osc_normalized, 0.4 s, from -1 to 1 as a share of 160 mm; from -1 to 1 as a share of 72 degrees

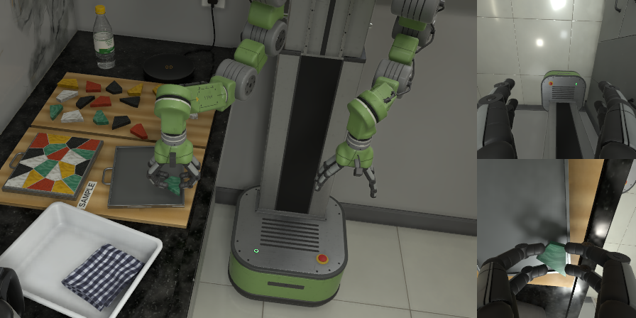R 471 -371 45, 0 0 -100, -13 99 0, 26, tips 19 -23 130, 18 19 131, -18 20 130, -18 -21 131. L 381 77 26, 0 0 -100, 0 -100 0, 126, tips 18 74 147, 18 -74 147, -18 -74 147, -18 74 147. Base. Camera 1406 -172 978, -75 -3 -66, -10 99 7

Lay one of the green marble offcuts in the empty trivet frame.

[0.012, 0.008, -0.017, 0.001, 0.001, 0.036, 0.83, 0.000, 0.000, 0.000, 0.000, 0.000, 0.000, 0.000, 0.000, 0.000, 0.000, 0.000, 0.000, 0.000, 0.000, 0.000, 0.000, 0.000, 0.000, -1.00, 0.000, 0.000, 0.000, 0.000, 0.000, 0.000, 0.000, 0.000, 0.000, 0.000, 0.000, 0.000, 0.000, 0.000, 0.000]
